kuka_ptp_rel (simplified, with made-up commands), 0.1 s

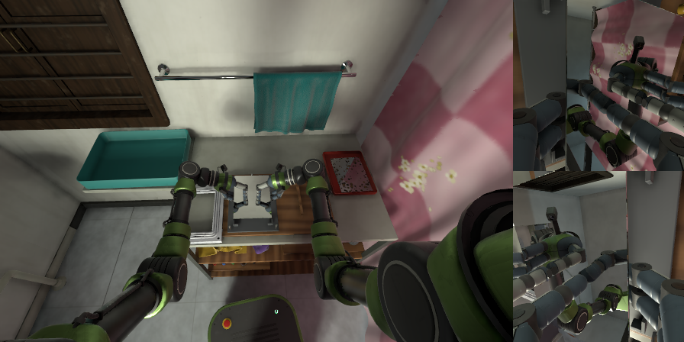R joints 11 8 86 71 -92 93, 535 -133 869, 9 50 -86, -15 -85 -51, 25, tips 0 -20 145, 12 22 147, -12 22 147. L joints -10 20 69 71 -90 89, 551 -41 870, -9 -50 -86, -15 -85 51, 20, tips 0 17 144, 12 -20 146, -12 -20 146. Torso joints 667. Base. Head -11 54. Camera 106 -15 1662, 57 -12 -81, -20 -98 0

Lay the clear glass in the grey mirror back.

R: PTP_REL {A1 0.05, A2 0.27, A3 -1.46, A4 -0.03, A5 0.36, A6 -1.13}
R: GRIP(22.9)
L: PTP_REL {A1 0.12, A2 0.21, A3 -1.48, A4 0.03, A5 0.56, A6 -1.11}
L: GRIP(20.5)
L: SET_index({index_x 0.0, index_y -1.2, index_z 0.5})
L: SET_middle({middle_x 0.0, middle_y -1.1, middle_z 0.5})
